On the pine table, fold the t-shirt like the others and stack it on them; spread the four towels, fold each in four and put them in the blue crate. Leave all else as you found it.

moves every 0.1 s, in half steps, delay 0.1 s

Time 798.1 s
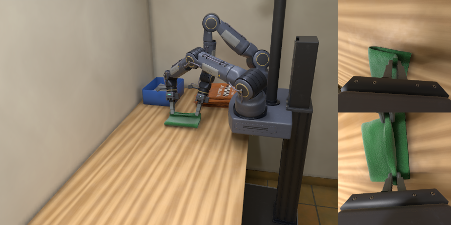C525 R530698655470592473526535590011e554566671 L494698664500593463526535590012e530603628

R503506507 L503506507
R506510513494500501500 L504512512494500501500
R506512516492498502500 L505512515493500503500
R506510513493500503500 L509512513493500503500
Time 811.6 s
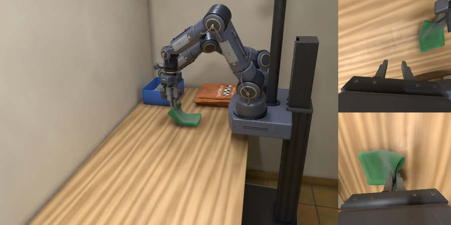C525 R498687657518598494406519528008e547583635 L496646598500600500563500577039e545546553

R504496500
R503498502502500501500
hold
hold
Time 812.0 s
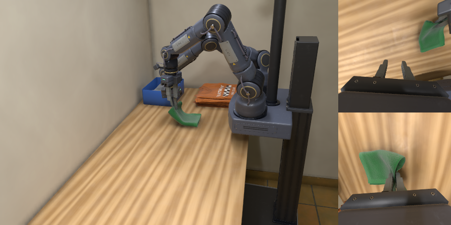C525 R499687657517598495406518528008e547583635 L496647598500600500563500577039e545546553

hold
R508484498501500503500
R514468497501502506500
R522452495503504509500
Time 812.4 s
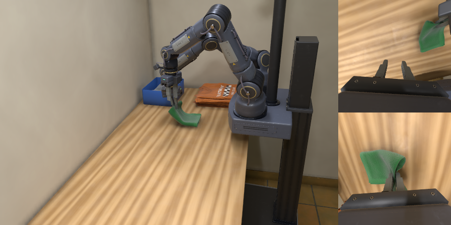C525 R500684657516599496405516528008e549579634 L496647598500600500563500577039e545546553

R528442494504506512500
R532428494504506512500
R531420496505506515500
R526416500505510515500
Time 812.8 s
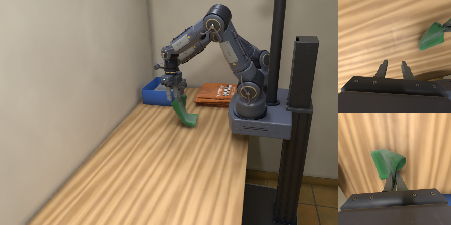C525 R506670655507600498406507532008e560567629 L496647598500600500563500577039e545546553

R518414505505514515500
R511418512503522509500
R507426519502532504500
R504428531500538500500
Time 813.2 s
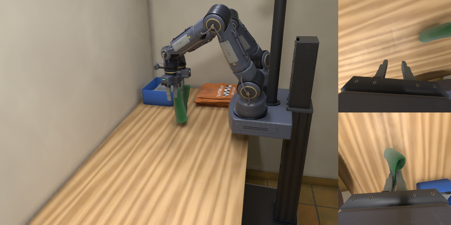C525 R508653657499600500411499547008e571558627 L496647598500600500563500577039e545546553

R506430539500538500500e512482515
R507436545500538500500e508484517
R507444548500538500500e504490517
R507454548500538500500e497496515
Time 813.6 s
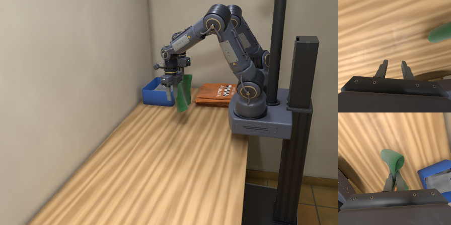C525 R509640666500600500427500568008e574555630 L496647598500600500563500577039e545546553

R506462549500540500500e493500515
R505472548500540500500e487502513
R502478549500538500500e481506514
R500480548500538500500e480508516
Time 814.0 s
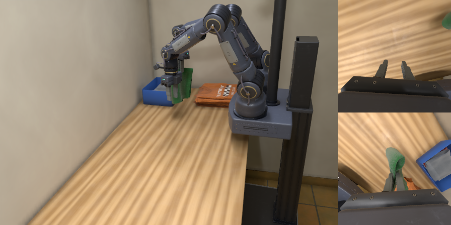C525 R509634676500600500448500585008e572555633 L496646598500600500563500577039e545546553

R499482549500538500500e479508518
R498482551500538500500e477508521 L503498499
R498482551500538500500
R498484556500540500500
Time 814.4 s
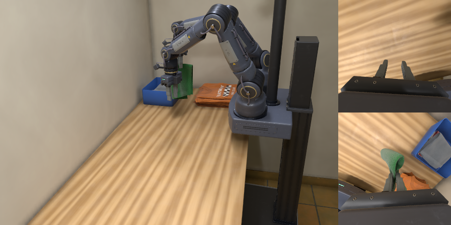C525 R509630686500600500473500596008e568556637 L496647598500600500563500577039e545546553

R496486554500540500500
R492488557502538501500
R492488557502538501500
R492488561500538500500
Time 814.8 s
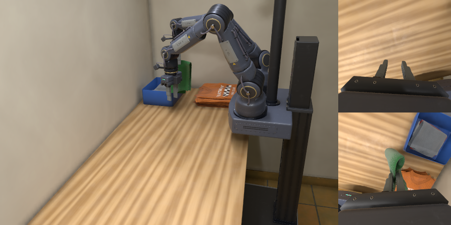C525 R507628698500600500500500600008e562559643 L496647598500600500563500577039e545546553

R492490561500538500500
R489492565500540500500
R488494563500538500500
R489496557500534500500
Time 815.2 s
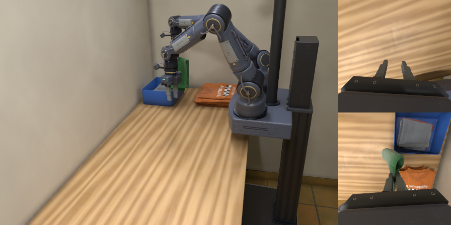C525 R504626712500600500529500596008e556564652 L496646598500600500563500577039e545546553

R492496550502528501500
R493498536502522501500
R497498527500516500500
R499498513499510502500
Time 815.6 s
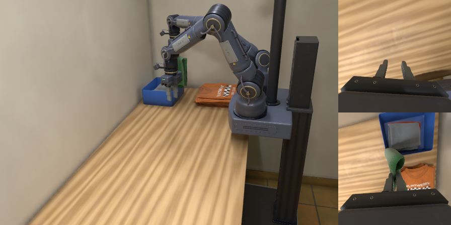C525 R502626719500600500541500591008e552567658 L496646598500600500563500577039e545546553

hold
R503498499
hold
hold
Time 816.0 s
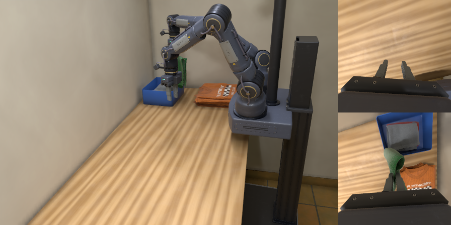C525 R502626720500600500543500590008e552567659 L496646598500600500563500577039e545546553

B502499501
B509492507
B521483515
B533473524
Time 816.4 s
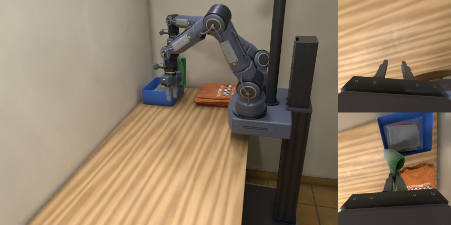C525 R498626720499600500541500591008e549567662 L494646599500600500562500579039e544546556

B541469528
B541468529
B535473524
B523482516
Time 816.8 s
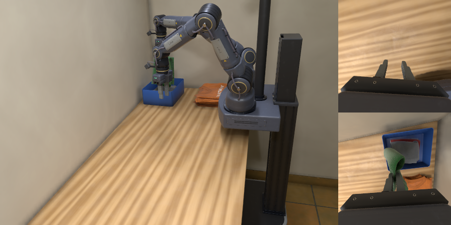C525 R477627730500600500534500594008e534567673 L483647608500600499555500583039e537546568

L509496494502500501500 B510492507
hold
hold
R501498498500498500500
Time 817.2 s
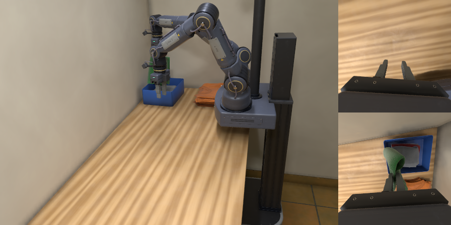C525 R476626730499600500533500594008e532567675 L483646608500600500554500584039e536546569

hold
hold
hold
hold
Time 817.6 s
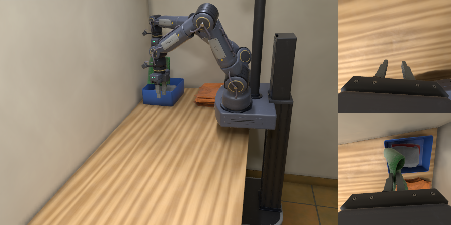C525 R475626730500600500533500595008e531567675 L482647609500600500554500584039e536546569

hold
hold
hold
hold
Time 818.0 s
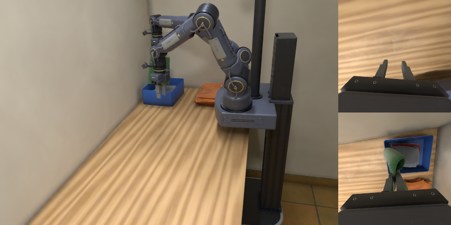C525 R475626730500600500533500594008e531567675 L482647609500600500554500584039e536546569

hold
hold
hold
hold
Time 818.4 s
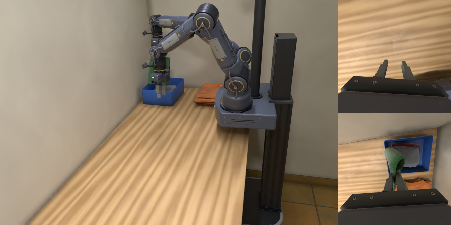C525 R475626730500600500533500595008e531567675 L482647609500600500554500584039e536546569

hold
hold
hold
hold
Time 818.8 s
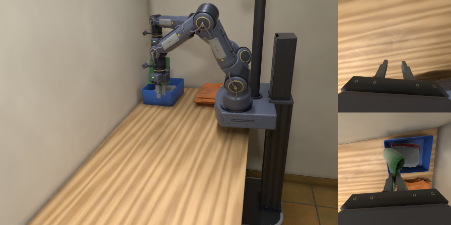C525 R475626730500600500533500595008e531567675 L482647609500600500554500584039e536546569

hold
hold
hold
hold
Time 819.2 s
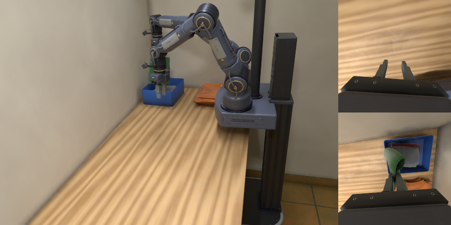C525 R475626730500600500533500595008e531567675 L482647609500600500554500584039e536546569

hold
hold
hold
hold
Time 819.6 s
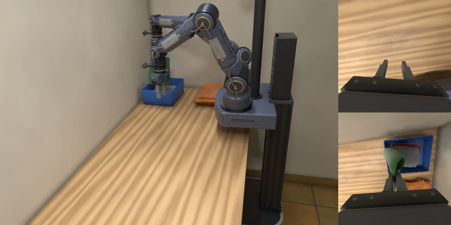C525 R475626730500600500533500595008e531567675 L482647609500600500554500584039e536546569

hold
hold
hold
hold
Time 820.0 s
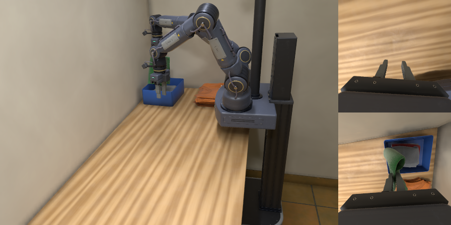C525 R475626730500600500533500595008e531567675 L482647609500600500554500584039e536546569

hold
hold
hold
hold
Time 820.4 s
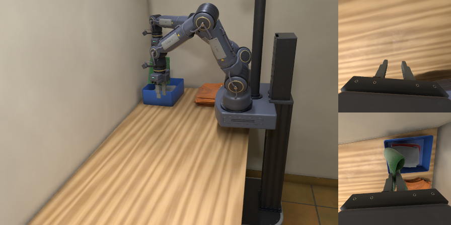C525 R475626730500600500533500595008e531567675 L482647609500600500554500584039e536546569

R502500501
R502500508
R503502518
R502510527
R499518528500498500500
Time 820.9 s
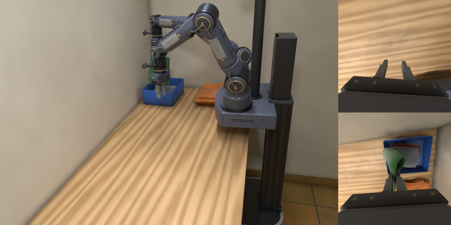C525 R475627732500600500533500594008e530568678 L482647609500600500554500584039e536546569

R497530512
R498540496
R496546483
R497544482
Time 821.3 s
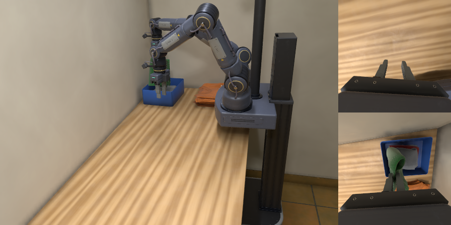C525 R474634734500600500532500595008e528571677 L482647609500600500554500584039e536546569

R500544493
R506544506
R509542520499500502500
R510540525496500502500
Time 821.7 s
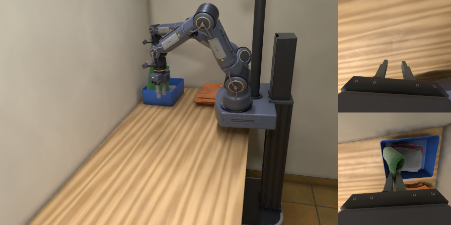C525 R474645734500600500532501595008e526574677 L482647609500600500554500584039e536546569

R512538529493500503500
R513536532492500502500
R513534535491500503500
R513532535491498503500
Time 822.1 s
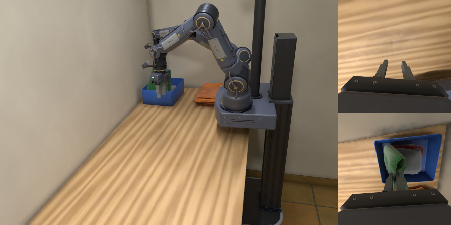C525 R476652740499600495532505594008e524577683 L482647609500600500554500584039e536546569

R514532533492498505500
R513532532491500503500
R514532530491500503500
R513534532491500503500
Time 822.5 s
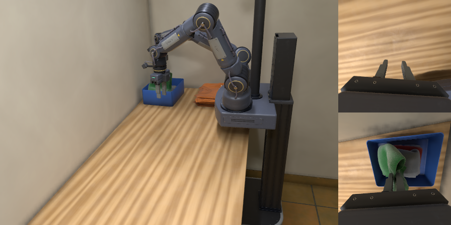C525 R479660747496599488532512594008e523580692 L482647609500600500554500584039e536546569

R511534531490500505500
R513534532490500505500
R514534530490500505500
R514534530489500502500
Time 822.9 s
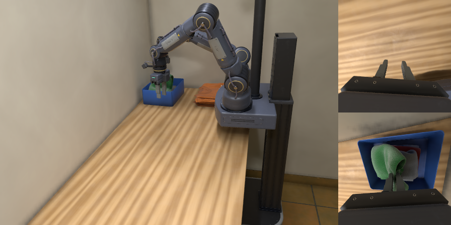C525 R480666753494598482531519593008e522584701 L482647609500600500554500584039e536546569

R510534528489500502500
R512534529490500505500
R512534529490500505500
R512534529490500505500
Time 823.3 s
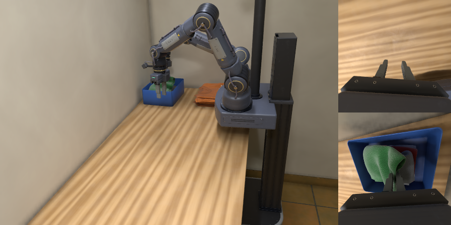C525 R483674759491597475531526592008e522590710 L482647609500600500554500584039e536546569

R508532524489500502500
R509528520491500503500
R506522513493500503500
R506514509496500502500
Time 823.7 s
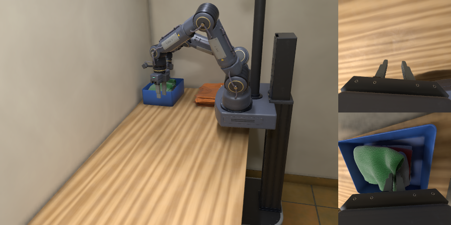C525 R484680764489594469530533590008e523595718 L482647609500600500554500584039e536546569

hold
hold
R501498498
hold
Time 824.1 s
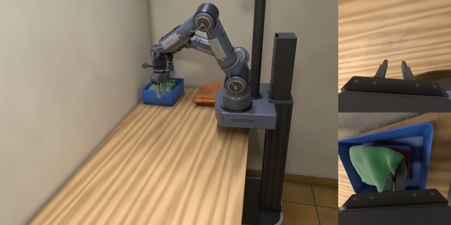C525 R484682765489594468530534589008e523596719 L482647609500600500554500584039e536546569

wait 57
R502490494501500498500
R499480487504500498500
R496470481506500499500
R495462475508500498500
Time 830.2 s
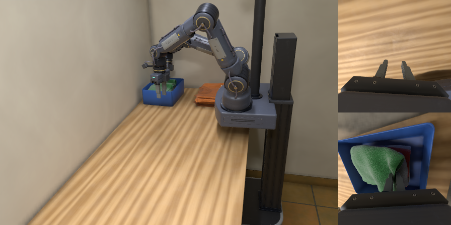C525 R484679764490595470530532590008e523594716 L482647609500600500554500584039e536546569

R492456471508500498500
R491454466509500497500
R489454465509500497500
R489456462509500497500
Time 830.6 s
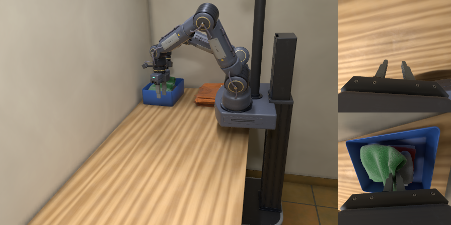C525 R482671758492597476531525592008e522586706 L482647609500600500554500584039e536546569

R491456463507500497500
R491454463507500497500
R491454463507500497500
R489454462508500498500
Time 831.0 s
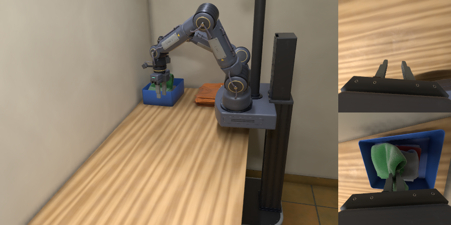C525 R480662750494598481531520593008e523580697 L482647609500600500554500584039e536546569

R491456463508500498500
R491454466508500498500
R491454466508500495500
R491452466507500497500
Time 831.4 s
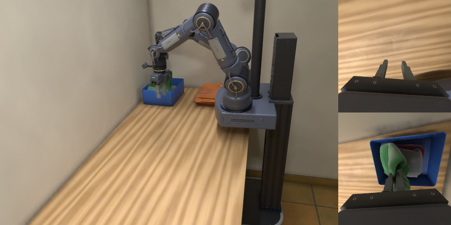C525 R477653743495599486532514594008e525576688 L482647609500600500554500584039e536546569

R492450469507500497500
R494448472508500498500
R494446477508500498500
R495446478507500497500
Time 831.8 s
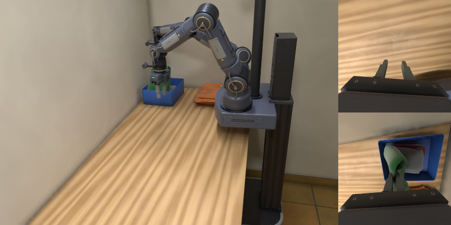C525 R475643737497600491532509594008e527572682 L482647609500600500554500584039e536546569

R497450486
R499456490
R500464496
R502474497
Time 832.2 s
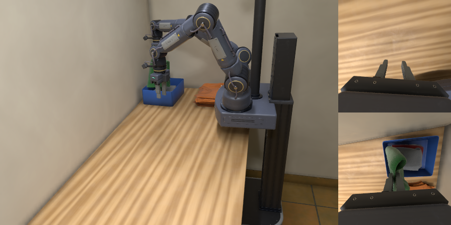C525 R474633734498600493532507594008e529569681 L482647609500600500554500584039e536546569

R501486498
hold
hold
hold
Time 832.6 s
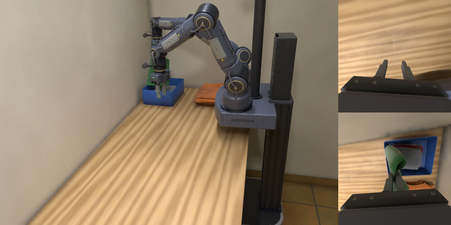C525 R474631734498600493532507594008e529569681 L482647609500600500554500584039e536546569

hold
hold
R503498499
hold
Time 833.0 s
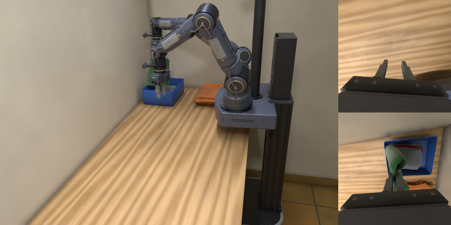C525 R474631734498600493532507594008e529569681 L482647609500600500554500584039e536546569

hold
R503498499
hold
hold
